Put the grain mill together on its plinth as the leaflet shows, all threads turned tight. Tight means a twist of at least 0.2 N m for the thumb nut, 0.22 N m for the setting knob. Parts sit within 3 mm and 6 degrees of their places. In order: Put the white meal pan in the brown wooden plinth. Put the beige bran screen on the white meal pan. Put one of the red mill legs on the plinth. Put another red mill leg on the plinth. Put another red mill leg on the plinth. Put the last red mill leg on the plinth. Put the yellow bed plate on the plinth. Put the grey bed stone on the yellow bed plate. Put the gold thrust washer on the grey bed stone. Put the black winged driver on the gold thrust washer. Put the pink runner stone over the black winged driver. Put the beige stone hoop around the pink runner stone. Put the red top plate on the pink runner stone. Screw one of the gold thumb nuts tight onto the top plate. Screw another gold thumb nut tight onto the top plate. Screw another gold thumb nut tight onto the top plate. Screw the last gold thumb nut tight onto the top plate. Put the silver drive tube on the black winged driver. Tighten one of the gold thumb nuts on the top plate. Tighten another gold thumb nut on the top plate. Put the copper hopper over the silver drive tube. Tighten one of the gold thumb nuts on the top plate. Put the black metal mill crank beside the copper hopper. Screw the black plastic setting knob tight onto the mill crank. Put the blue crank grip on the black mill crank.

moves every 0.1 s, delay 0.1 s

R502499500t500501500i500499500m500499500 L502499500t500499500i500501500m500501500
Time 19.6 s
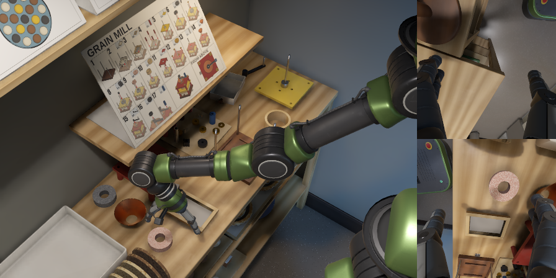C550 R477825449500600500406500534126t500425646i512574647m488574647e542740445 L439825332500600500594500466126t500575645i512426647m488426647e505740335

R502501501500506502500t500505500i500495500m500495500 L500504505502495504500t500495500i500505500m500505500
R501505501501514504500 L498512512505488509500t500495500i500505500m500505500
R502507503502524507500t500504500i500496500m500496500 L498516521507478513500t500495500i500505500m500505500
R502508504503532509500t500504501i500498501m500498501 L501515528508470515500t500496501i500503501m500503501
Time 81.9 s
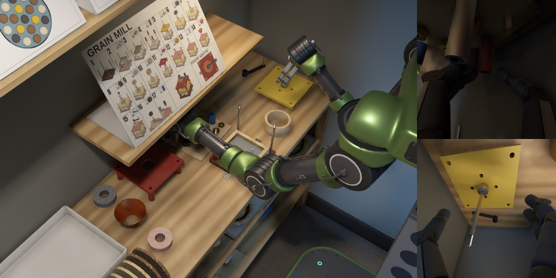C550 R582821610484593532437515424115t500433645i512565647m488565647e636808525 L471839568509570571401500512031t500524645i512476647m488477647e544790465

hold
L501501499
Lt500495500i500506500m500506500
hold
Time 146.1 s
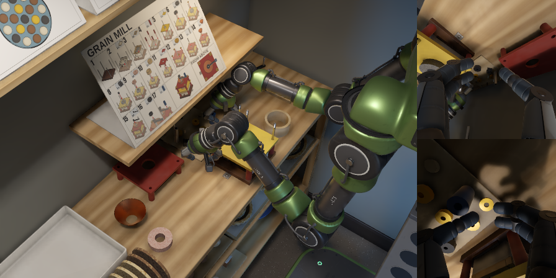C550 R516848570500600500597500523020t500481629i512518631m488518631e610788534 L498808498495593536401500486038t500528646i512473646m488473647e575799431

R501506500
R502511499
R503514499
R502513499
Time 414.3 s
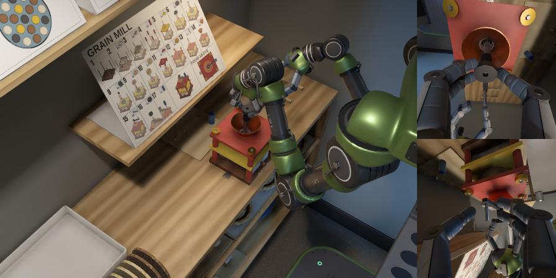C550 R558797561436564458555500417032t500475645i512524646m488524646e648810515 L533793534510599513419500559026t500522645i512480646m488478646e567800461

R488499490 L501501500493501505500t500501500i500498500m500498500
R487499490 L503502501487501510500t500503500i500497500m500497500
R487499491500501500500 L509502496487500509500
R487499493 L517501493492500506500
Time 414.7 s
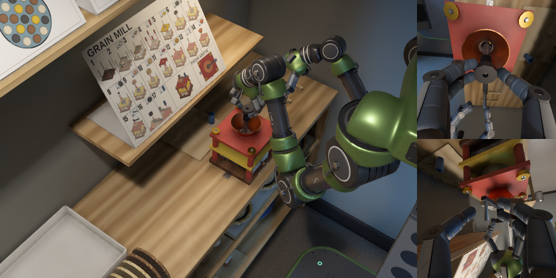C550 R554797559436564458555500417032t500475645i512524646m488524646e647810515 L533794534504600504420500560031t500525645i512478646m488476646e569799465

R488499496 L524499504
R489499499 L525499520t500497499
L511500533t500492498
L491500534t500491498
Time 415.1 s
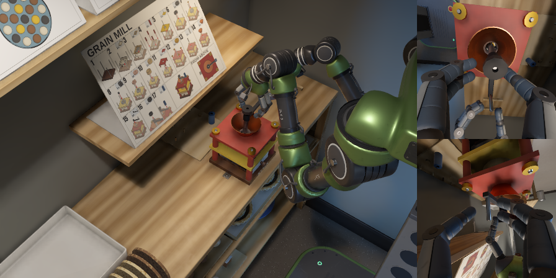C550 R550797558436564458555500416032t500475645i512524646m488524646e646810516 L539794535500600500420500559039t500532646i512477646m488475646e571798466

L472500511t500497500i500498500
R499500499 L463500482t500500501m500499500
L461499458t500502501i500498500
R499499497 L462500446
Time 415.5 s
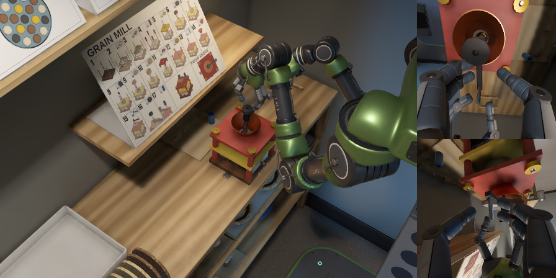C550 R550797559436564458555500416032t500475645i512524646m488524646e646810517 L533794540501600499420501559040t500525645i512462648m488475646e567796469

L484500452i500517498
L509501466m500514498
L532500493i500502500m500507499
L540499517m500502500
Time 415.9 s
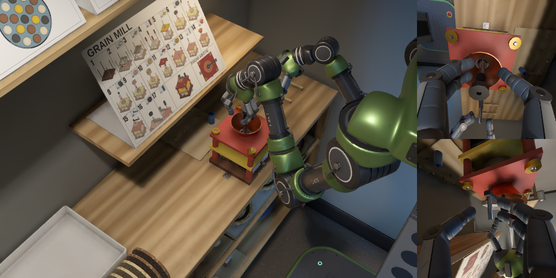C550 R549797558436565458555500416032t500475645i512524646m488524646e645810517 L527794526501600500419500559035t500526645i512475646m488473647e567800462

L538499534t500501500
L531499541i500499500
L514500543t500491499
L492500536t500491499
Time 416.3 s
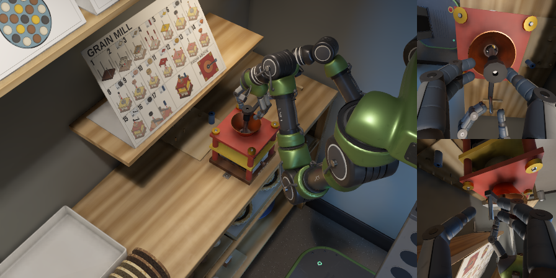C550 R549797558436564458555500416032t500475645i512524646m488524646e645810517 L538794535500600500419500559042t500534646i512475646m488475646e571799466

L472499510t500497500
L462500481
L460500458t500501500
L462500447
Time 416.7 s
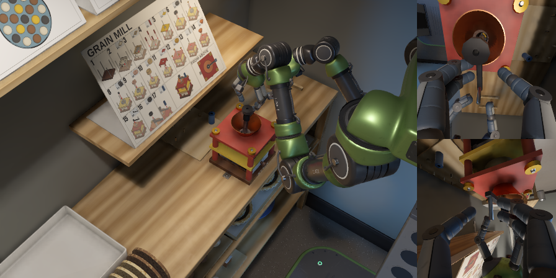C550 R550797559436564458555500416032t500475645i512524646m488524646e646810517 L534794542501600500420501560038t500526646i512467647m488475646e568796470

L484501453i500517498m500501500
L509501465i500508499m500514498
L532500492i500502500
L540499516m500502500
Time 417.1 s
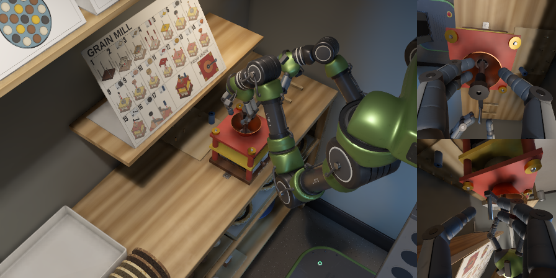C550 R549797558436564458555500416032t500475645i512524646m488524646e645810517 L527794527501600500419501559036t500527646i512475646m488473647e567800462

L538499534i500499500
L531499541
L514500543t500491499
L492500536t500490499
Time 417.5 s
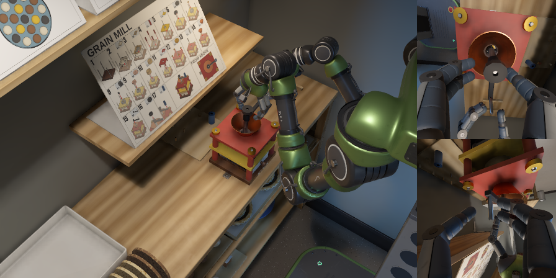C550 R549797558436564458555500416032t500475645i512524646m488524646e645810517 L538794534500600500419500559043t500534646i512475646m488475647e571799466

L472499510t500497499
L462500481
L460500458t500501500
L462500448
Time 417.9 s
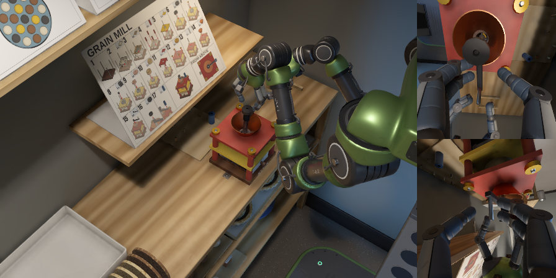C550 R550797559436564458555500416032t500475645i512524646m488524646e646810517 L534794542501600499420501560038t500526645i512467647m488475647e568796470

L484500453i500517498
L510501466i500508499m500514498
L532500492i500502500
L540499516m500502499
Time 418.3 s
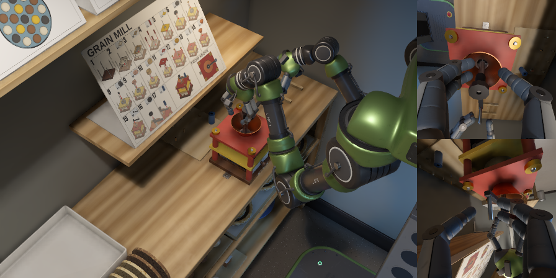C550 R549797558436564458555500416032t500475645i512524646m488524646e645810517 L527794526501600500420501559036t500527645i512475646m488473647e567800462

L538499533i500499500
L530499541m500499500
L514500544i500499500
L492500536t500490498
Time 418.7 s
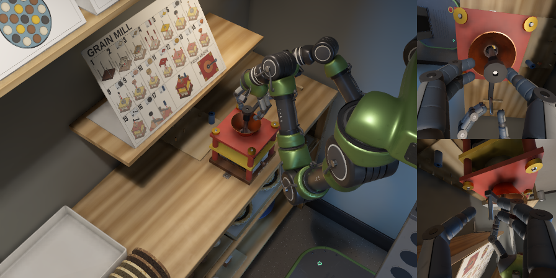C550 R549797558436564458555500416032t500475645i512524646m488524646e645810517 L538794534500600500419500559042t500534647i512475646m488475646e571799466

L472499510t500497499
L462500481
L460500458t500501500
L462500448i500508499
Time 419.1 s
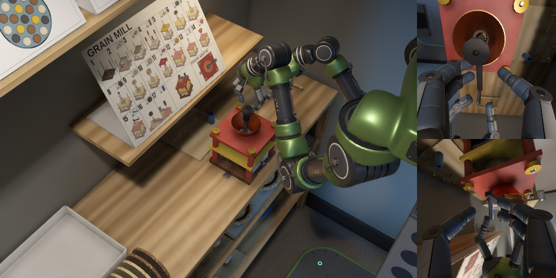C550 R550797559436564458555500416032t500475645i512524646m488524646e646810517 L534794542501600499420501560038t500526645i512466647m488475646e568796470

L484501453t500501501i500517498
L510502466i500508499m500514499
L532501492i500502500
L540499516m500502500
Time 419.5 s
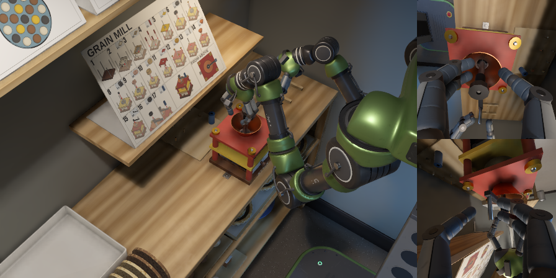C550 R549797558436564458555500416032t500475645i512524646m488524646e645810517 L527795526501600500419501559036t500527646i512475646m488473647e567800461

L538498533i500499500
L530499541i500499500m500499500
L514500543t500491498
L492500536t500490498
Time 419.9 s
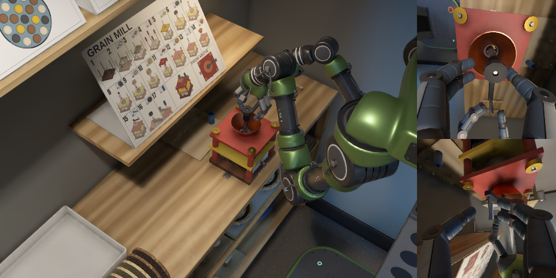C550 R549797558436564458555500416032t500475645i512524646m488524646e645810517 L539795536500600499420500559040t500531646i512474646m488475647e572798468

L472499510t500497499
L462499481
L460499458t500501500
L462500448i500508499
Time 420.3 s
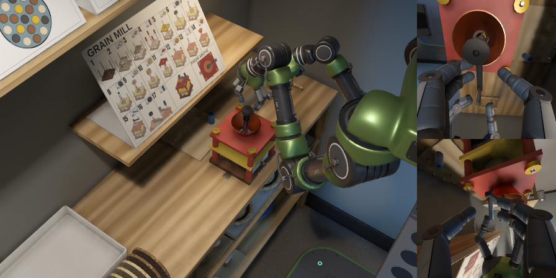C550 R550797559436564458555500416032t500475645i512524646m488524646e646810517 L534794542501600499420501560039t500526645i512466647m488474647e568796470

L484501453i500517498
L510501466i500508499m500514498
L532500492i500502500
L539499514i500499500m500502499
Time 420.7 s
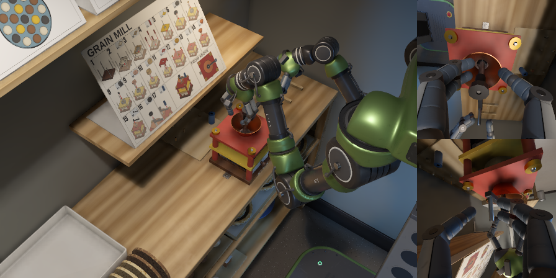C550 R549797558436565458555500416032t500475645i512524646m488524646e645810517 L528795526501600500420500559035t500527645i512475646m488474647e568801461

L529499519m500500501
Lm500499500
hold
Lt500489499
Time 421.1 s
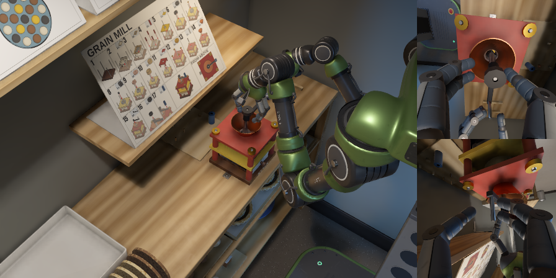C550 R549797558436564458555500416032t500475645i512524646m488524646e645810517 L536794530500600500419500559045t500536646i512474646m488474647e571800463

Lt500487498
Lt500485498
Lt500483497
Lt500481497
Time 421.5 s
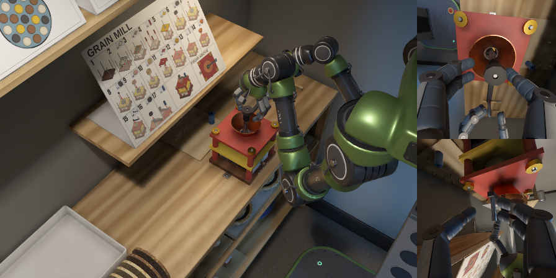C550 R549797558436564458555500416032t500475645i512524646m488524646e646810517 L536794531500600500419500559045t500536646i512474646m488474646e571800463

R503499499 Lt500480497
Lt500479496
Lt500478495
Lt500477495
